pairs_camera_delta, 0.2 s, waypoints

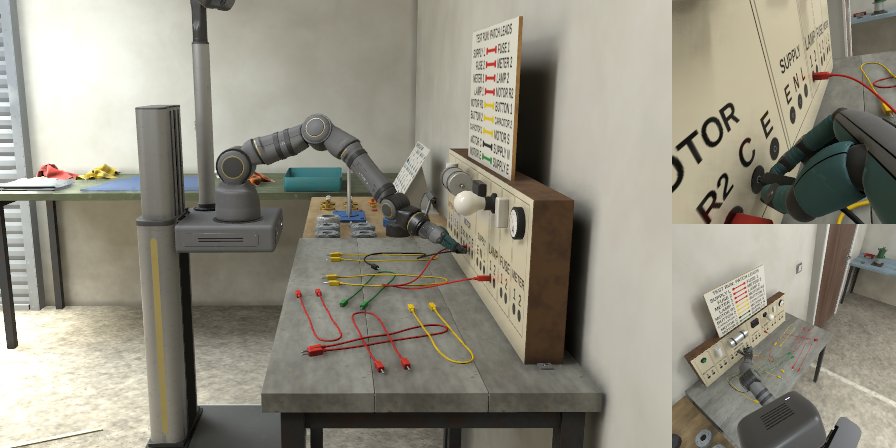R 320 64 1726, 84 53 8, -4 21 -98, 0, tips 11 30 104, 13 50 106, 4 34 54. Base. Camera 499, 0 -98 -21

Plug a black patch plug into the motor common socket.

position x=+4 y=+0 z=+2 rotation rx=+0.0 ry=-0.2 rz=-0.2 thumb thumb_x=+3 thumb_y=+11 thumb_z=-3 index index_x=+2 index_y=-12 index_z=-4 middle middle_x=+0 middle_y=+0 middle_z=+0 | base forward=+0 left=+0 turn_left=+0.0
